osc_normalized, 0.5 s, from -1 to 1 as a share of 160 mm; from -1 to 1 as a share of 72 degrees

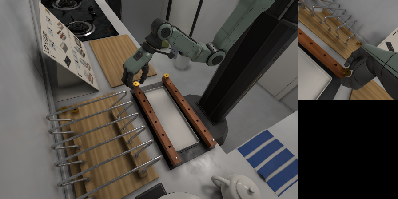R 613 -41 71, 0 1 -100, 99 13 0, 36, tips 19 28 149, 31 83 150, 8 84 150, -14 48 80. Base. Camera 834 435 620, -33 -52 -79, -89 44 9

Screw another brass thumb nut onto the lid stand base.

[0.000, 0.000, 0.000, 0.000, 0.000, 0.000, 0.63, 0.004, 0.055, -0.002, 0.000, -0.055, 0.000, 0.000, -0.055, 0.000, 0.000, 0.000, 0.000, 0.000, 0.000, 0.000]
